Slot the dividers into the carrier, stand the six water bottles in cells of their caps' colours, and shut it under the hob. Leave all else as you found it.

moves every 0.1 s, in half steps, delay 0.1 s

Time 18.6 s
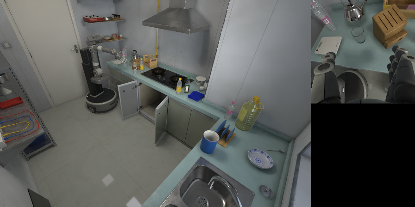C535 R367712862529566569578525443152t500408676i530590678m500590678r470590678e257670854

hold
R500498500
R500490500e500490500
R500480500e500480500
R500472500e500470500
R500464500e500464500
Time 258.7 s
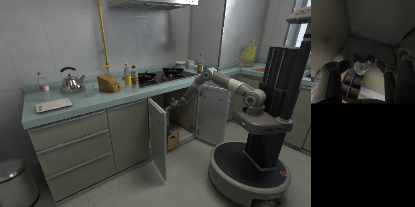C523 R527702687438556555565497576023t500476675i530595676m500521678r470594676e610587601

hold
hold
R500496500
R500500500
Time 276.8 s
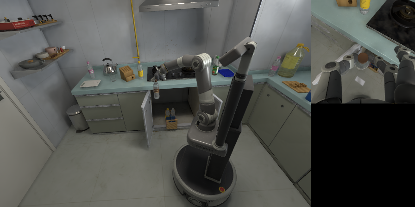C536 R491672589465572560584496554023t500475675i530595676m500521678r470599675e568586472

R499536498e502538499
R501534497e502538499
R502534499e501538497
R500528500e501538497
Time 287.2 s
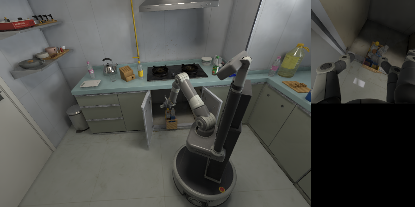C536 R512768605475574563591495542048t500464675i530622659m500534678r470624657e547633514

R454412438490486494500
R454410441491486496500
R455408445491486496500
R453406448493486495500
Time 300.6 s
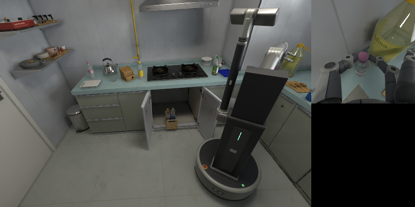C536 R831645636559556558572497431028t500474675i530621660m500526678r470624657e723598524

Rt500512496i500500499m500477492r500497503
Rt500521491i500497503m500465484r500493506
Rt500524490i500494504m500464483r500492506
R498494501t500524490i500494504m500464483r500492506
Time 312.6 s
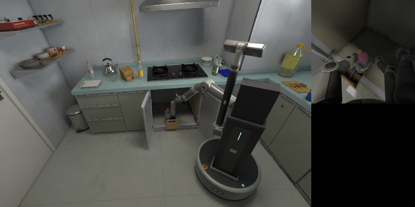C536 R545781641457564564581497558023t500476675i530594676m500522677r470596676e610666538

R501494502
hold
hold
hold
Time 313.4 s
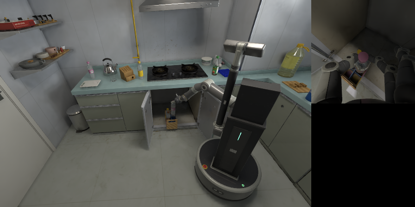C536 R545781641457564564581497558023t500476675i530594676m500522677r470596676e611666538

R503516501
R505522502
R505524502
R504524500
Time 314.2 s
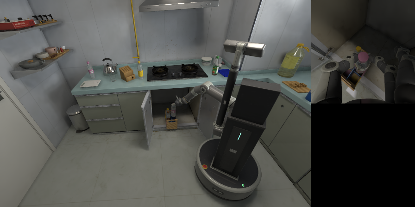C536 R547792642457564564581497558023t500476675i530594676m500522677r470596676e611674541

R498532497
R497532499
R496532497e493532499
R498534497e492532498
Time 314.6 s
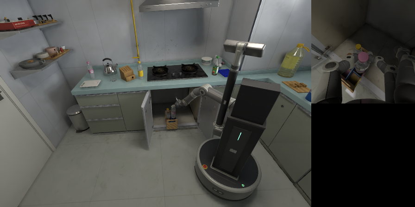C536 R546800642457564564581496558023t500476675i530594676m500522677r470596676e609681541

R499534498e495532498
R502540499e498538501
R503554498e499552503
R503566498e501566502
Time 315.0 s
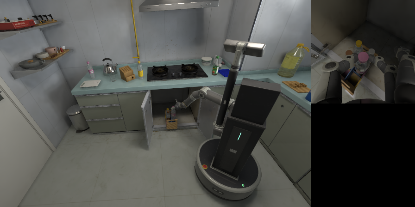C536 R546810642457564564581496558023t500476675i530594676m500522677r470596676e608693541

R503562498e502564499
R503554498e503558498
R502540499e505544497
R502526499e503530498
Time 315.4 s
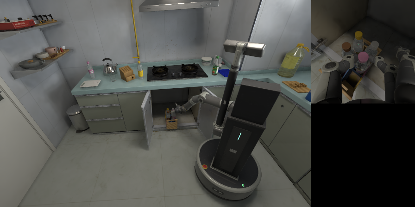C536 R546823642457564564581496558023t500476675i530594676m500522677r470596676e609704541

R501510497e498512497
Re497502499
hold
hold
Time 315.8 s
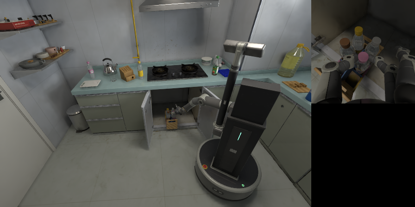C536 R547827641457564564581496558023t500476675i530594676m500522677r470596676e609709540

R500498500t500518493m500472488r500499500
Rt500506498m500490497
Rt500499500m500501500r500501500
Rt500498500m500502500r500501500
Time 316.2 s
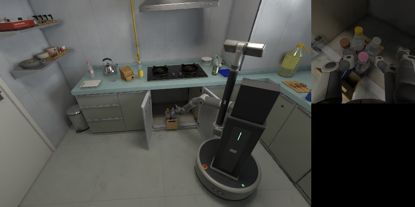C536 R547827641457564564581496558024t500476675i530594676m500523678r470595676e609709540

Rt500497500m500502500
Rt500496500m500503500
Rt500495500i500515492m500504499r500514492
Ri500520489m500505499r500520487
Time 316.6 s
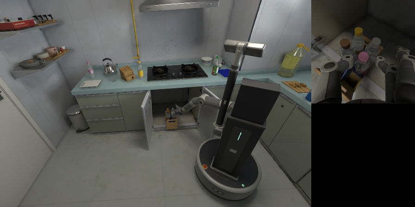C536 R547827641457564564581496558031t500472675i530594676m500527678r470596676e609709540

Rt500497501i500523486r500520487
Ri500515489m500501500r500515489
R500498500i500510492r500510493
R502486499i500506495r500506495
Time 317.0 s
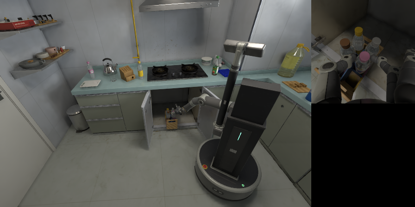C536 R547827641457564564581496558040t500468676i530619661m500531678r470620661e609709540

R503470496
R504456495
R505450493t500496500i500500499m500503501r500502498e494440501
R505450484499498498500r500502498e488436495
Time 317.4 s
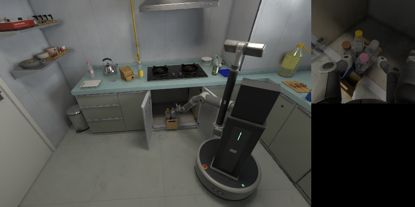C536 R547820641457564564581496558040t500468676i530624657m500531678r470623659e608698541

R500450470497498499500t500496500i500502498m500503500
R499436453496496497500i500503497
R502422435495494496500i500503497
R505414422493492495500i500505496
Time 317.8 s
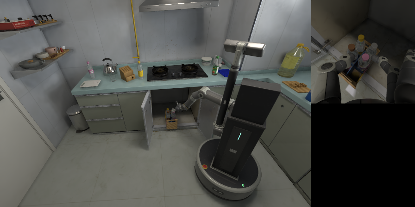C536 R548809634457565562580496560047t500464676i530621660m500534678r470623659e606684539

R511416416491490491500i500505496
R519416414490488490500e519382464
R523414414488490491500i500502498e529384461
R531414421487492489500e543388462
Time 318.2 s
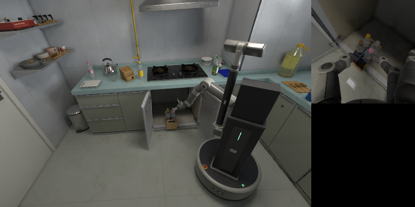C536 R551788613456571555575495566047t500463676i530624657m500534678r470623659e610651529

R540412428487492489500e554392461
R546410435487494489500e562398459
R552406441489498488500e569402455
R557404450489500488500e577408453
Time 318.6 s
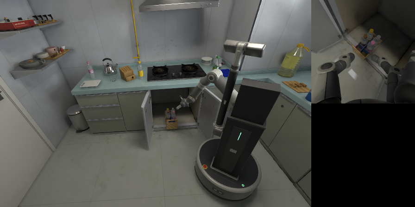C536 R559770599459578547572495570047t500463676i530624657m500534678r470623659e618633522

R561404457487502489500
R564402467488506491500
R566400475490508490500
R567400481491510491500
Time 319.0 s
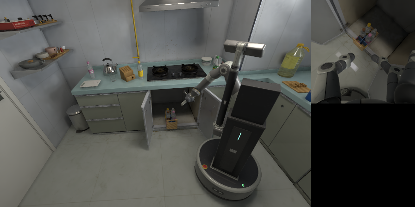C536 R573749589466584542573495568047t500463676i530624657m500534678r470623659e636614511

R569400484491514491500
R570398491492514493500
R570398493493516495500
R570400498493518495500
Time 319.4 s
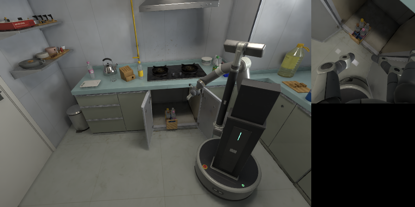C536 R588727585475588540579495561047t500463676i530624657m500534678r470623659e652603496

R571400500493518495500
R573400503493520495500
R575400504495522496500
R574402505496522497500
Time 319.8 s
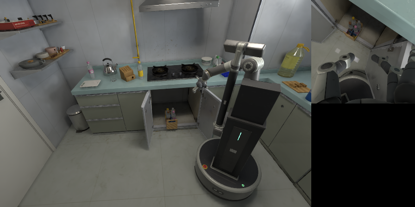C536 R604705584483590539587495550047t500463676i530624657m500534678r470623659e661598481

R576402506496522497500
R579404506496522497500
R579404506497524499500
R579404506499524498500
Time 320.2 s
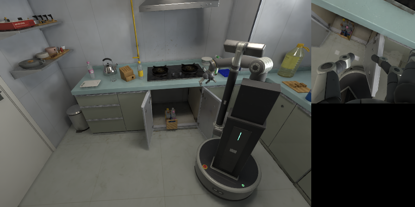C536 R621683585490591540594495535047t500463676i530624657m500534678r470623659e666597470

R581406505499524498500
R583408504499524498500
R587410504502526499500
R587412504502526499500
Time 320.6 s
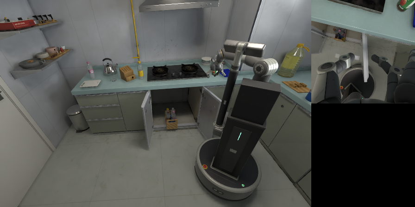C536 R641660586499591541599495515047t500463676i530624657m500534678r470623659e669597462

R588412501502526499500
R590416500503526498500
R592416497504526500500
R593418494504526500500
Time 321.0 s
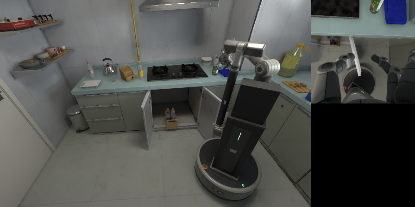C536 R659644586506590542600494497047t500463676i530624657m500534678r470623659e670597460

R594422491506526499500
R594426489507526496500
R595426486507526496500
R596430483510526497500
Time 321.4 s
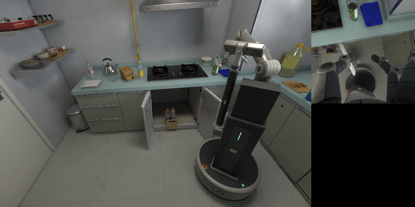C536 R682624584516588545597495475047t500463676i530624657m500534678r470623659e670597460

R597432480510526497500
R598434475509526495500
R597438473510524492500
R597440469510524492500
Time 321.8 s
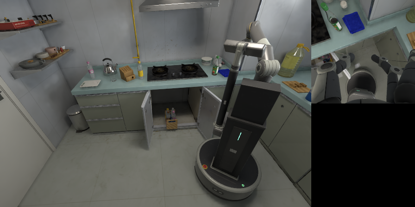C536 R705609579527584547590495456047t500463676i530624657m500534678r470623659e670597461

R599442463510526494500
R599446461512526493500
R597448455513524490500
R591454454510522490500
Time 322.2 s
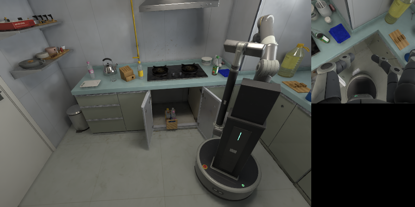C536 R727596571540578547579496439047t500463676i530624657m500534678r470623659e670597461

R581460457509520491500e509500495
R562468468507516492500
R543478478506510494500
R522490490503506496500
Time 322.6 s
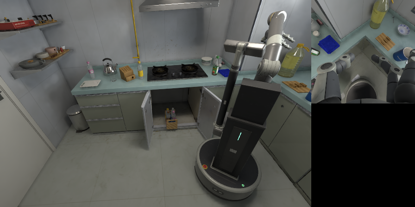C536 R744587562551573546570496429047t500463676i530624657m500534678r470623659e672597461

hold
hold
hold
hold
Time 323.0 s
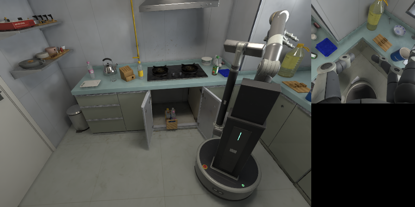C536 R745587562552572546569495428047t500463676i530624657m500534678r470623659e672597461

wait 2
R498502501
hold
R500500500
hold
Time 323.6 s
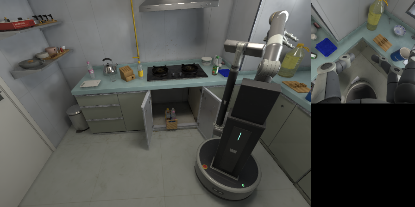C536 R745587562552572546569495428047t500463676i530624657m500534678r470623659e672597461

hold
B499500503
B496500508
B492500515
B487500521
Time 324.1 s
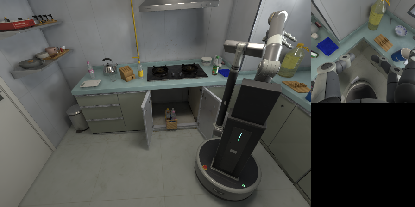C536 R741587563551572547572495430047t500463676i530624657m500534678r470623659e670597460

B483500527
B479500532
B475499539
B472499546
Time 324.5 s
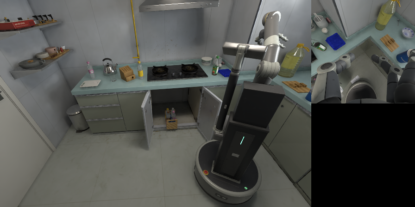C536 R722587564544572553580495440047t500463676i530624657m500534678r470623659e665597453

R497498499 B469499550
B466499556
B463499562
R499500498 B461499567
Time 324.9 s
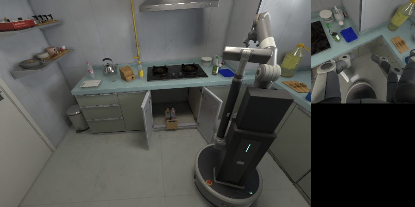C536 R692587560534572561590495456047t500463676i530624657m500534678r470623659e658597440

B460498572
B459498576
B458498576
B457498578
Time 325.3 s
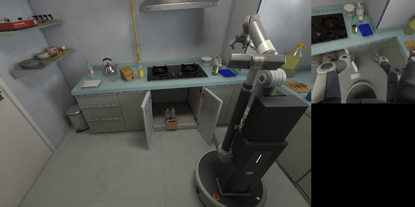C536 R662587549521572566597495475047t500463676i530624657m500534678r470623659e654597427

R500500500 B457497579
B458497579
R500500500 B459497576
B460497573
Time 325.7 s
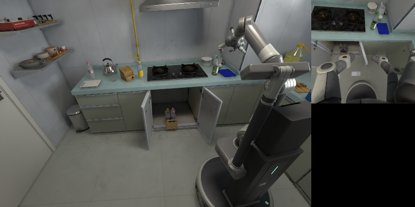C536 R627587526502572569600495503047t500463676i530624657m500534678r470623659e652597404

B462498570
B465498565
B467498561
B470498556
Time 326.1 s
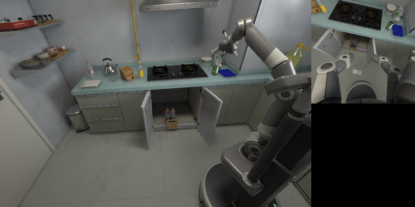C536 R605587503487572568597495523047t500463676i530624657m500534678r470623659e655597389

B474498549
R502500503 B477499542
B481499533
B485499527
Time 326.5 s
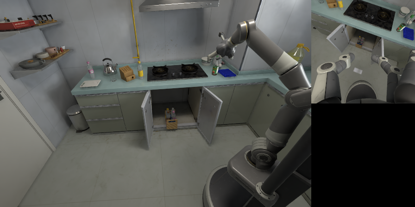C536 R594587485478572566593495536047t500463676i530624657m500534678r470623659e659597379

B489499521
B494499513
R503500501 B499499507
R502502503 B503499509
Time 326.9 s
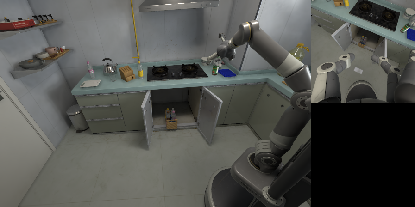C536 R591587480475572565592495540047t500463676i530624657m500534678r470623659e660597376

B508500519
R497500499 B514500532
B519500543
B523501553
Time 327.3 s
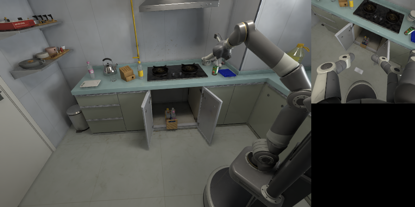C536 R582587479472572563589495545047t500463676i530624657m500534678r470623659e658597379

R499500498 B527501563
R497500499 B530502570
B533502576
B535503579
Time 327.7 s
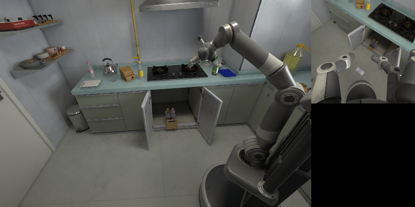C536 R550587470459572556578495563047t500463676i530624657m500534678r470623659e644597388

B537503582
R499500498 B538504582
B537504581
B535504577
